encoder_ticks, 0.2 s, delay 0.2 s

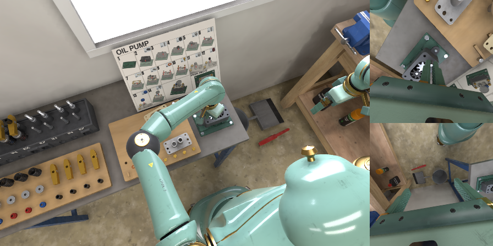R joints 59 93 -39 135 141 -120 84, 310 -381 236, 0 0 -100, 0 100 0, 110. L joints 92 9 -98 81 115 -96 41, 489 -3 90, 0 0 -100, 87 49 0, 7. Torso joints 326. Base. Camera 189 211 953, 33 -13 -94, -38 -93 0
2716,3108,1604,3579,3654,680,3004,110,3090,2146,934,2969,3352,953,2519,7,326,0,0,2048

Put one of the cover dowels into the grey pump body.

2716,3108,1604,3579,3654,680,3004,110,3076,2143,931,2959,3336,962,2512,0,326,0,0,2048
